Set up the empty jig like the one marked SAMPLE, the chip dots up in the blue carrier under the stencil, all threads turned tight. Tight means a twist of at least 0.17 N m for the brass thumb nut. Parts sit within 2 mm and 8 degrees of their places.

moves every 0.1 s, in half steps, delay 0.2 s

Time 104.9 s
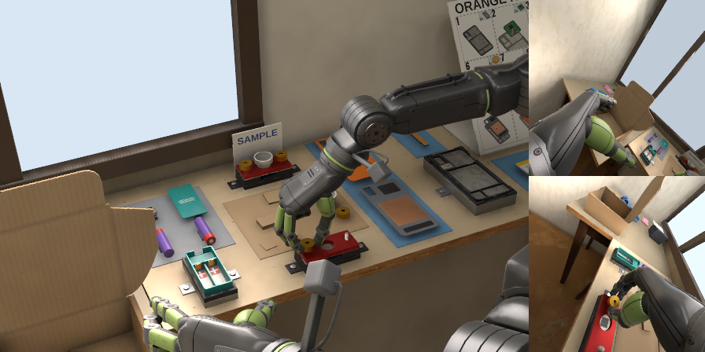C533 R507709522499600497401499488017t514530624i523562625m505562625r490541558l479540553e603655551 L478650420489539592599510508096t515512623i521394624m504394625r487393622l472396602e511705351

R500498500500590500500
R503498501502598499500
R501498502502606499500i499493498r500501499e427482455
R501498502502610499500
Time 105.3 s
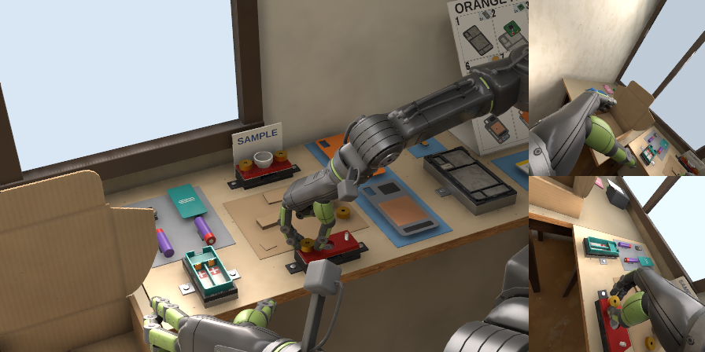C533 R507709522499600497412500548017t514530624i524562625m505562625r490542557l478542552e596653547 L478650420489539592599510508096t515512623i521394624m504394625r487393622l472396602e511705351

R501498502501612497500e416494436
R503498501501602497500t502508498i499496499m500496499
R503498501501580497500t500501500i500499500m500499500
R503498501499544498500t500498500i500502500m500502500
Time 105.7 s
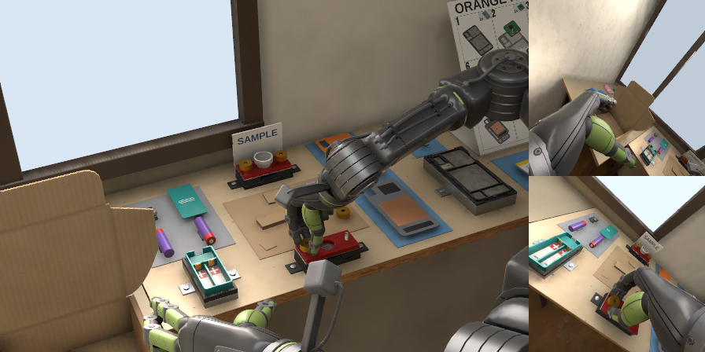C533 R507710522498600497473502596017t514530624i524562625m505562625r490542556l478542551e580652536 L478650420489539591599510508096t515512623i521394624m504394625r487393622l472396602e511705351

R503498501500494500500t500496500i500504500m500504500
R503498501500448500500t501496500i500505500m500504500e531486528
R503498503500414500500i500503500m500503500
R503498501500398500500i500502500m500503500r500498504l500499501
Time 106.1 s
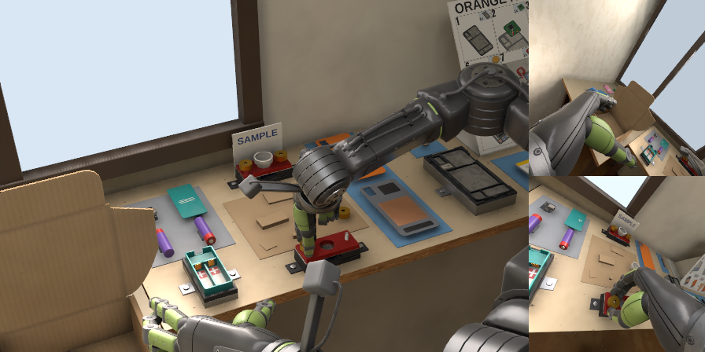C533 R507710522498600498489502599023t514526624i524565625m505565625r490542556l478542551e580652535 L478650420489539592599510508096t515512623i521394624m504394625r487393622l472396602e510705351

R503500501500390500500r500499504l501498505e576506556
R502500499501390502500i500501500m501502500r500499507l500499504
R502498499501392502500i500501500l500499503e566512539
R500498500500400500500r500499505l500500502e551508527
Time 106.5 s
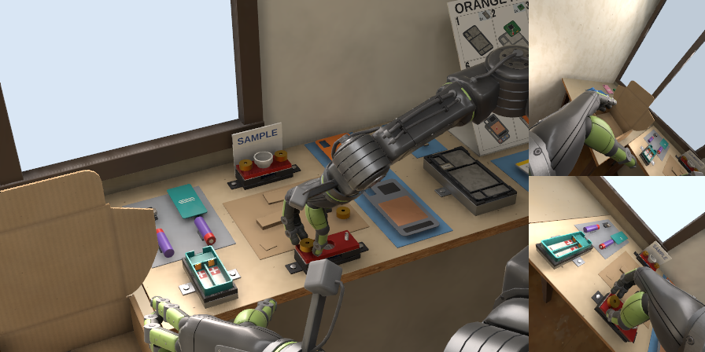C533 R507709522499600497431501572028t515524624i524568625m505568625r490541559l478540553e591651544 L478650420489539592599510508096t515512623i521394624m504394625r487393622l472396602e511705351

R501498502498410501500r500500502
R501498502498416501500r500500502l500500502
R501498502499420503500
R500498500499422503500
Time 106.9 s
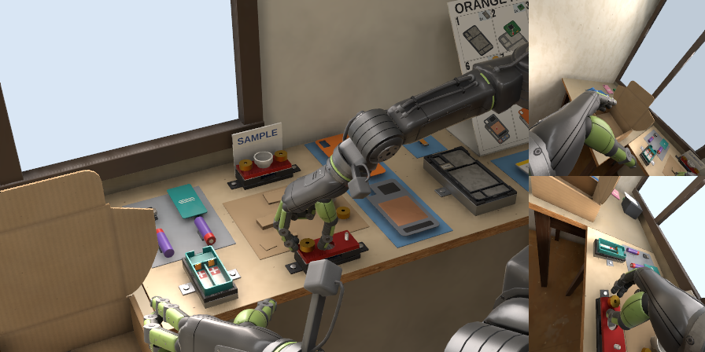C533 R507709522500600498400500507029t515524624i524569625m506569625r490540565l478540557e603654551 L478650420489539592599510508096t515512623i521394624m504394625r487393622l472396602e511705351

R500498500499420503500l501500501e476564491
R500498500500412500500e454568478
R503500501500402500500t501502500m500499500
R502498499501396502500t501505500i500496500m500495500
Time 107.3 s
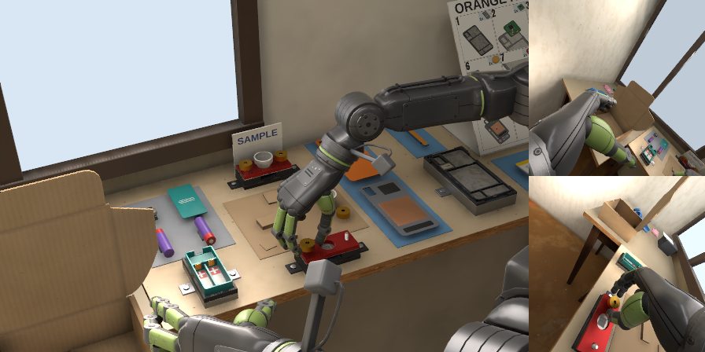C533 R507708522499600498417498445030t514524624i524569625m506569625r490540566l479540559e598668549 L478650420489539591599510508096t515512623i521394624m504394625r487393622l472396602e510705351

R502500499501394502500t500505500
R502500499501406502500t500505500i500496500m500495500
R503498501501426502500t500499500i500496500m500496500e422474432
Rt500504499i499500500m500499500
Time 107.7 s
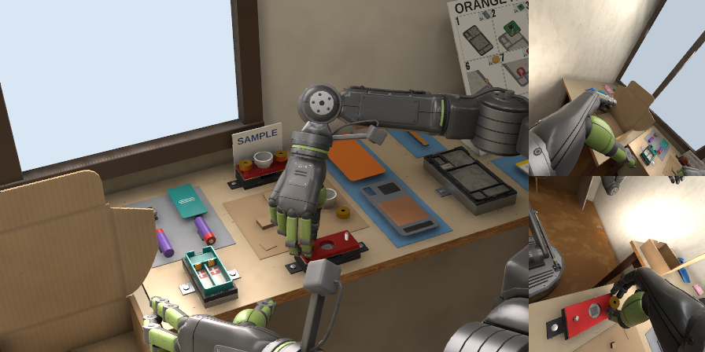C533 R507709522499600497477497403023t516527625i524565625m506565625r490540566l479540559e580669537 L478650420489539591599510508096t515512623i521394624m504394625r487393622l472396602e511705351

R503496501504512499500t500510497i499498499m500498498r500500498l500500499
R503498501504554499500t501517495i499496498m500496497r500500497l500500497
R503498501502586499500t501518495i500494499m499495498r500500497e586510572
R502498499500600500500m499494498r500500497l501501498
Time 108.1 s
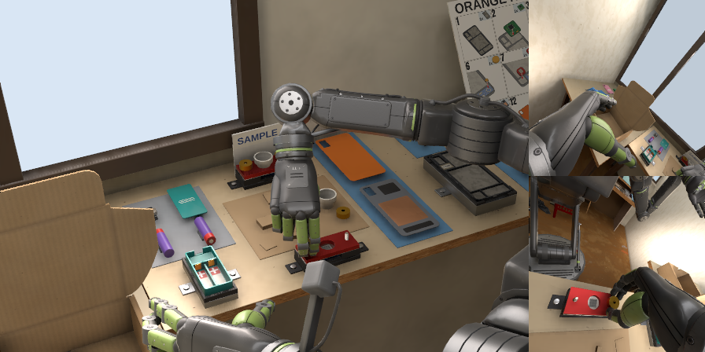C533 R507709522499600498495497400020t515527624i523563625m506562625r490540566l479540559e577668534 L477650420489539592599510508096t515512623i521394624m504394625r487393622l472396602e511705351

R502498499500604500500i499494498r500500497l501501498
R501498497500600500500t503516496i499493498m500492498r500500497l500501498e571476541
R502498499501590502500r500500497l500500498
R502498499501584502500t503517495r500500497l500500498
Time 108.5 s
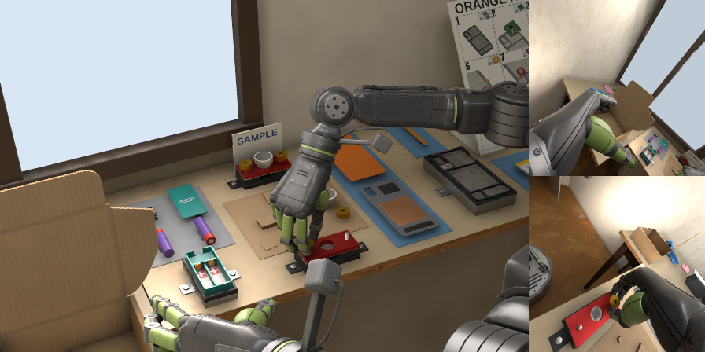C533 R507709522500600498427499432017t514530624i523562625m506562624r490540561l479541555e599667550 L478650420489539592599510508096t515512623i521394624m504394625r487393622l472396602e511705351

R500498500498582501500
R500498500498580501500t503516495m500493497r500501498l500501498e501448497
R502498499500580500500
R502498499502584499500
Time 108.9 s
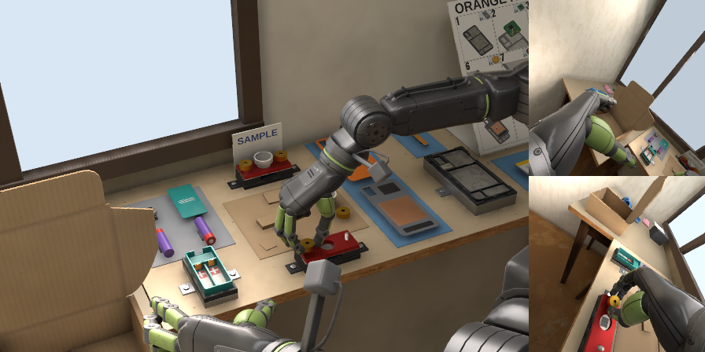C533 R507709522499600497401498487017t514530624i524562625m506562625r490540558l479541553e604658552 L478650420489539592599510508096t515512623i521394624m504394625r487393622l472396602e511705351

R501498502500592500500t504515496r499501499e458474476
R501498502500598500500
R501498502502606499500e427478453
R501498502501610497500r500501499
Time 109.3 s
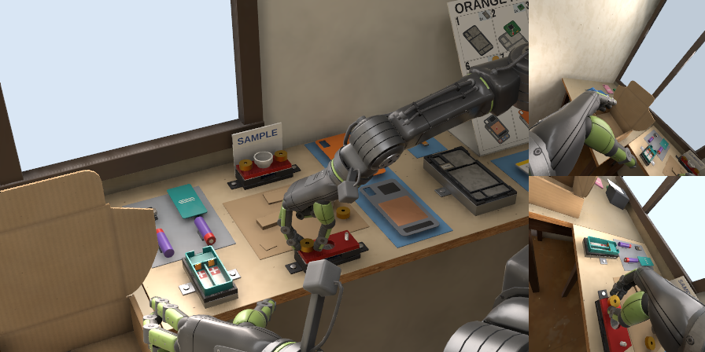C533 R507709522498600497412500548017t515530624i524562625m506562625r490541557l478542551e596652547 L478650420489539592599510508096t515512623i521394624m504394625r487393622l472396602e511705351

R503498501501612497500
R503498501501602497500t501508498i499497499m500496499e426506439
R503498501501582497500t500501500i500499500m500499500r500499500
R503498501501554497500t500498500i500502500m500502500
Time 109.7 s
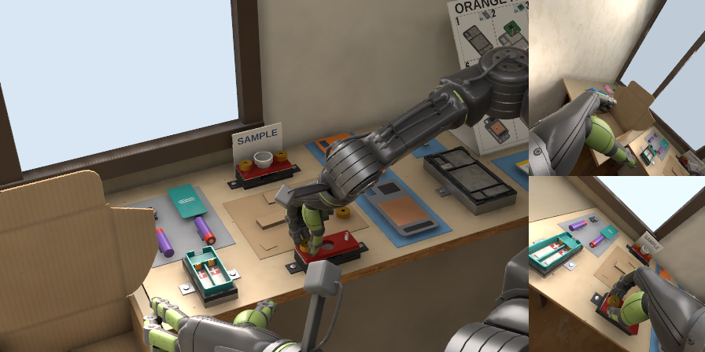C533 R507710522498600497463502593017t516530624i524562625m506562625r490542556l478542551e584651539 L478650420489539592599510508096t515512623i521394624m504394625r487393622l472396602e511705351

R503498501500526500500t500497500i500504500m500504500
Rt500495500i500506500m500506500r500499502l500499501
Rl501498503
Rt500498499r500499506l501498505
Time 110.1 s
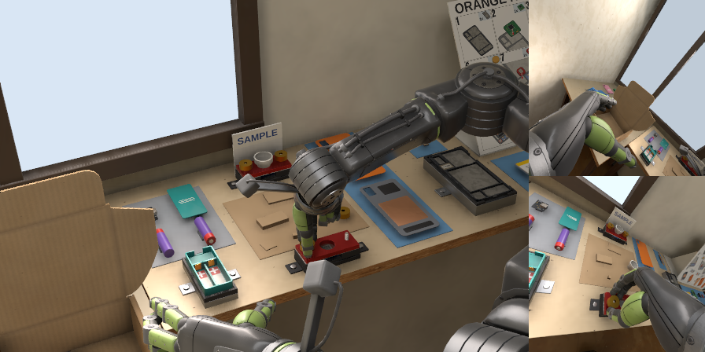C533 R507710522498600498505502600022t515527625i524564625m506564625r490541556l478542551e576652531 L478650420489539592599510508096t515512623i521394624m504394625r487393622l472396602e511705351

Rr500500504l500500504
R502500499499496498500t500501500r500500503l500500502
R503500501500480500500r500500502l500500502
R501498502500456500500r500500502
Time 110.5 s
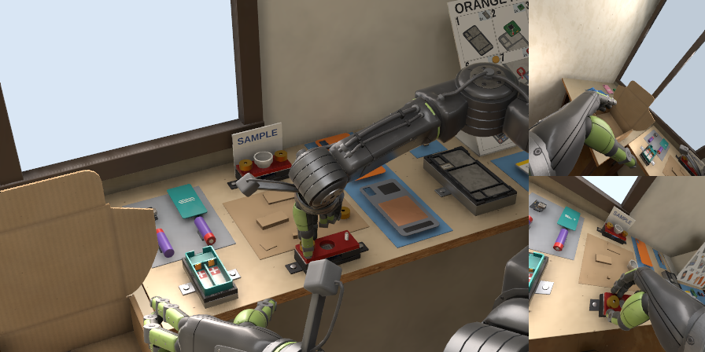C533 R507710522498600498505502600030t515524624i524569625m506569625r490540562l479540556e576652531 L478650420489539592599510508096t515512623i521394624m504394625r487393622l472396602e511705351

R501496504500428500500r500500502l500500502e545482539
R503498501501404502500r500500502
R502498499501392502500r500500502l500500501
R502500499500390500500
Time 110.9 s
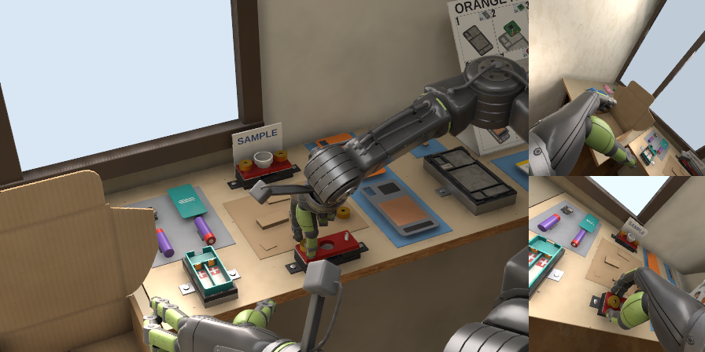C533 R507710522499600498466502594029t515525625i524569625m506569625r490540564l478540558e585650540 L478650420489539592599510508096t515512623i521394624m504394625r487393622l472396602e511705351

R500498500498396501500e570512544
R500498500498400501500l501499501e557504531
R500498500499408503500
R501496502499418503500
